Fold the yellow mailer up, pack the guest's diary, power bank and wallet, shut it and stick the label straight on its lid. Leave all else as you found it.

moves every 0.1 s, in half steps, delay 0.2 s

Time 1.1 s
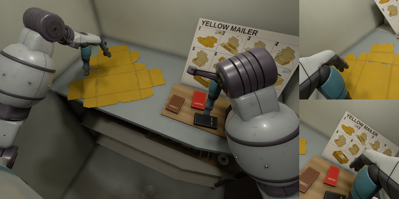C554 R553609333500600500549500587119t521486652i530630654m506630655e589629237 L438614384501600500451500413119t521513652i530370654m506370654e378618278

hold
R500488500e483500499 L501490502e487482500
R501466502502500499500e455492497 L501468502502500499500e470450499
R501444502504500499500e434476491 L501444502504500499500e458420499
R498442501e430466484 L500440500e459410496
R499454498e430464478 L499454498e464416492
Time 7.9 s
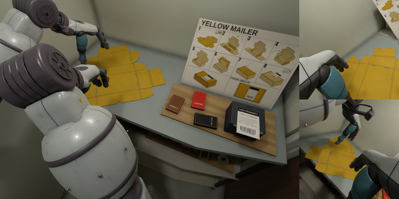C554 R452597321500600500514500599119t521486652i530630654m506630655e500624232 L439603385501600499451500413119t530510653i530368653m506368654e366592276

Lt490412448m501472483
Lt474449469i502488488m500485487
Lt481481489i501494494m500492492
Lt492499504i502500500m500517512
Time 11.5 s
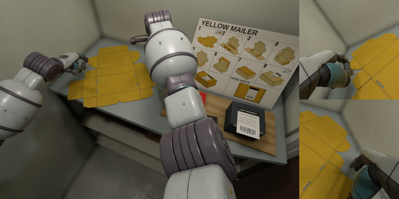C554 R501629399514598484479519596119t521486652i530630654m506630655e520576273 L409638392500597524500524403000t544404617i540364650m507450580e358613252

hold
hold
hold
R497538505 L503540501
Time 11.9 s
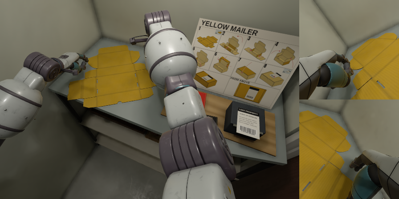C554 R501629400514598484479519596119t521486652i530630654m506630655e520576273 L409638393500597524500524403000t544404617i540364650m507450580e358613253

R496574508 L503574501
R495584506 L502586499
R499556504 L501556502
R501524502 L503524501
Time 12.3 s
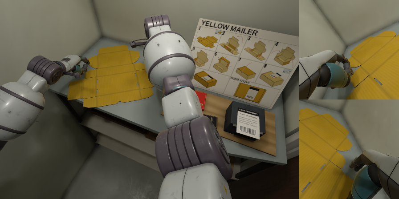C554 R500636400514598484479519596119t521486652i530630654m506630654e517576273 L409645393500597523500523403000t544404617i540364650m507450580e359615251

Rm500504500 L501514497
Rm500505500
Rm501505501
Rm501505501 Li501505501
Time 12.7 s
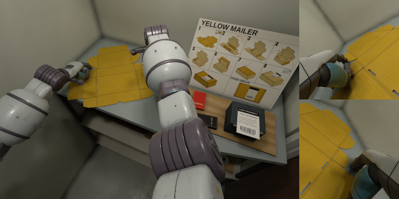C554 R500641401514598486479517596119t521486652i530630654m505628654e515577273 L409652392500597525501525403000t544404617i540361649m507450580e361616250

R498514492m501506501 L500506500498500501500i501505502
R489508478m501508501 L503504495i501506502
R483506457492504500500 L502502493
R480506435492514500500m504504500e536554460 L499502496496506501500i500508503
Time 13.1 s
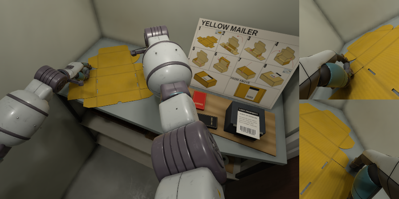C554 R500641401514598487479515597119t521486652i530630654m505628654e517579272 L409652392500597525501525403000t544404617i540360648m507450580e361617249

R481506420492524500500m504498501 L495502497496510501500i500509503
R480506414492528500500m503494501 L495502497498510501500
R477506413492528500500m502492502 L497502497498510501500i500509504
R477506413492528500500m501491501 L496504495496510501500i500509504
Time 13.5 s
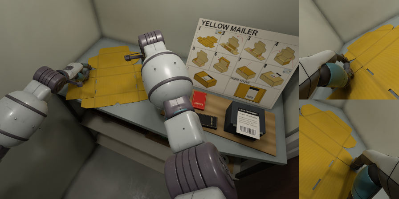C554 R496641390513598486488516598119t521486652i530630653m506639653e524590263 L409652392500597525498525403000t544404617i541360648m507450580e359617248

R475506413492528500500m500490501 L498504494496510501500
R473506414492528500500m500491501 L501506491496510501500i500509503
R469506415494528500500 L503508491496512501500
R467506414494530500500m500496501 L505508488496512501500
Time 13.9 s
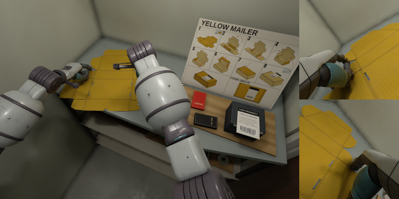C554 R491641373509598483507516598119t521486652i530630653m507633654e528602252 L408651391502597525492526404000t544404617i540363650m507450580e355616248

R463506415494530500500m499497501e492538461 L506508486496510501500
R461506414494528502500i500499501m499498501 L509508482496510499500i500507502
R461506414494528502500 L509508482496512501500
R459506414494528500500m499499501e493524471 L511508480496512501500
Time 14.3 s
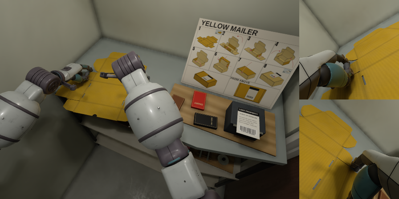C554 R485641357505598481526517595119t521486652i530631653m507628655e527611243 L409651389503597526486526404000t544404617i540365650m507450580e352615247

R465506434494522500500e507508487 L509510482496510501500
R482506464494512500500e510498499 Li501505502
Rm500498500
L501508497i501505502
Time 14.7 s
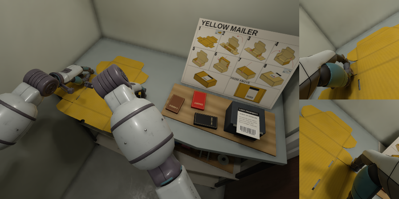C554 R477641341502598481542517589119t521486652i530629654m505630655e527616236 L411651385505597525480526406000t544404617i540365650m507450580e349615246

L501508497
R502500499 L503504495
R508470504495502504500i500502499m501499500 L512480484499504503500i502505501
R515440514494504508500 L520458464501506504500
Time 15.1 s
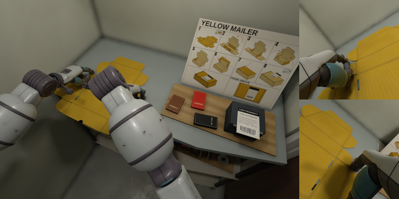C554 R477641340502598480544518588119t521486652i530628654m505630654e528616236 L411651385506597525479526406000t544404617i539364650m507450580e349615245

R523436526491506519500m500501500 L532460434508508504500e469508461
R526466530486508529500i500503499m500502500 L539486402512510505500i499496499
R531488532482510535500e509478522 L543514382514512504500i499495499
R530488537483510534500e522470529 L547510383514514504500
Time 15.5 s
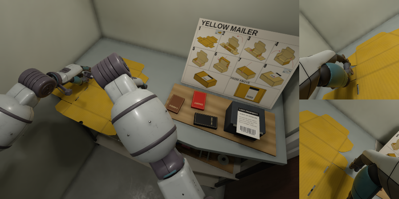C554 R479632342495597477544523587119t521486652i530626655m506629655e527613240 L414644379505596528476528407000t544404617i541369651m507450580e346616242

R533484540485512534500e519468528 L546506385514514504500
R530492537483512534500e503476522 L546512385514512506500
R530490535483510534500e508474525 L537520396514510504500
R528488535485510534500e518466526 L530528413513508502500
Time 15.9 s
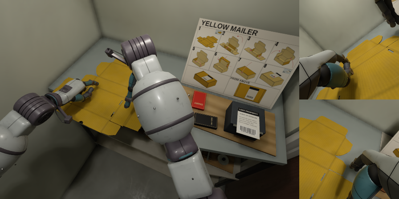C554 R484628349471590467542544580119t521486652i530628654m506630655e530608246 L423645356505593537467537413000t544404617i540364650m507450580e340622224

R530492537485512534500e514468525 L514546445508506500500
R530492537483512534500e504470526 L504556474508504498500
R530494537483512534500e506468527 L498548494515502493500
R528494535485512534500e513464527 L497532499522500489500
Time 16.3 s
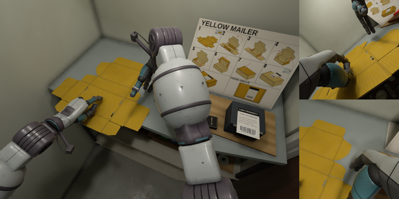C554 R488625356448575460535562571119t521486652i530628654m506630655e531601251 L429650339505589545462544419000t544404617i540364650m507450580e339627208

R530490537485512534500e509462529 L501528502524500490500i500501500
R530492535485510534500e501460531 L501526504526500490500
R528494535483510534500e502456533 L502526506526500490500t501503503i500503501
R522498537485512532500e504450534 L501526504524500490500i500504501
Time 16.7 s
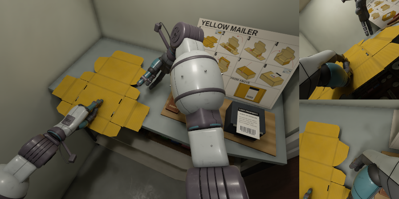C554 R493622363429555457523576560119t521486652i530628654m506630655e533594257 L429655339511581557465557426000t544402615i540362649m507450580e344631197

R511520534489510524500e494456533 L501522504516498497500t501504504i500505502
R489544533495506516500e477462532 L501516502506498500500i500506502
R458542534e460470533 Lt501504504
R436518537500502500500 Lt501504504i501507503
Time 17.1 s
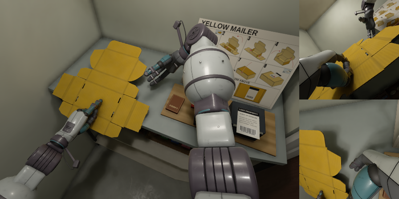C554 R497621370416533458508586551119t521486652i530628654m506630655e532584264 L429657340517570570469571436000t544402615i540360648m507450580e357637186

R422500539 Lt501504504i501508503
R427498535 L499510504495500504500t500504504i501508503
R455498524 L499504504484500509500i501509504
R483502512 L499498503469500516500t500504504i501510504
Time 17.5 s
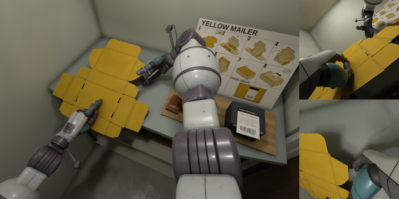C554 R486626376414530458506587550119t521486652i530628654m506630655e523577271 L429657340517569571470572437000t545403616i540361648m507450580e358638185

L498494501462498520500t500504504
L498494501458498521500
L498496501458500519500i500509503
Ri500503499 L496498499458500519500t500502502
